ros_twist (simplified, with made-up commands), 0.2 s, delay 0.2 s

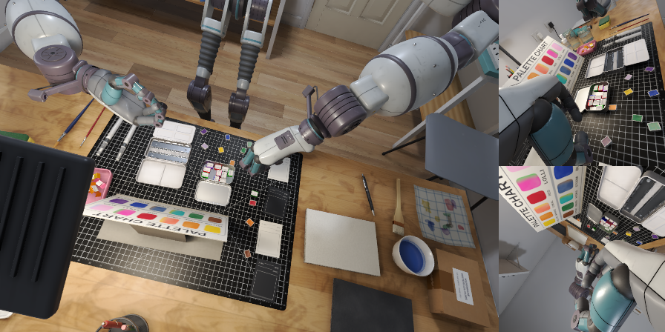R 623 -28 248, 7 77 64, 8 63 -77, 9, tips 24 37 133, 26 78 135, 9 54 93. L 618 241 76, 3 -3 -100, -59 80 -4, 9, tips 24 -37 133, 26 -79 135, 9 -55 93. Base. Camera 948 177 654, -49 5 -87, -21 96 17

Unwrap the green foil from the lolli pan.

right_twist: {linear: {x: -0.001, y: -0.003, z: 0.000}, angular: {x: 0.00, y: 0.00, z: 0.00}}
right_gripper: {position: 0.009}
right_thumb: {thumb_x: 0.000, thumb_y: 0.000, thumb_z: 0.000}
right_index: {index_x: 0.000, index_y: 0.000, index_z: 0.000}
right_middle: {middle_x: 0.000, middle_y: 0.000, middle_z: 0.000}
left_twist: {linear: {x: 0.073, y: 0.003, z: 0.007}, angular: {x: -0.02, y: 0.00, z: -0.69}}
left_gripper: {position: 0.009}
left_thumb: {thumb_x: 0.000, thumb_y: 0.000, thumb_z: 0.000}
left_index: {index_x: 0.000, index_y: 0.000, index_z: 0.000}
left_middle: {middle_x: 0.000, middle_y: 0.000, middle_z: 0.000}
cmd_vel: {linear: {x: 0.000, y: 0.000}, angular: {z: 0.00}}
